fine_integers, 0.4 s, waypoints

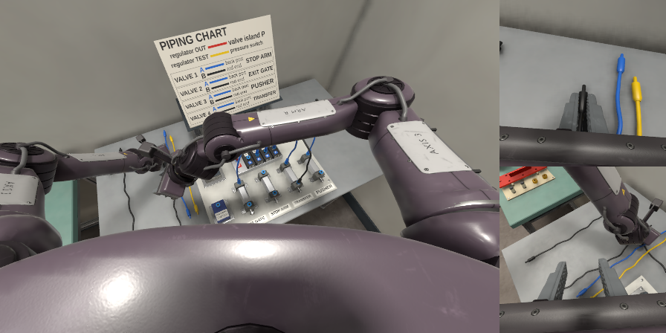R 315 251 1098, 6 71 -70, 100 -10 -1, 43. L 597 452 835, 66 39 -64, 51 -86 0, 11. Base. Head 0 62. Camera 120 2 1565, 47 0 -88, 0 -100 0
31477,25128,109809,-18505,-16747,-7677,4344,59700,45171,83542,-25584,-7061,-12091,1089,0,0,0,13,10814

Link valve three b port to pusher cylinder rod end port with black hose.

31418,25140,109847,-18503,-16749,-7683,4344,52282,41269,85564,-25768,-7455,-11893,28,4,-11,1,-5,10816
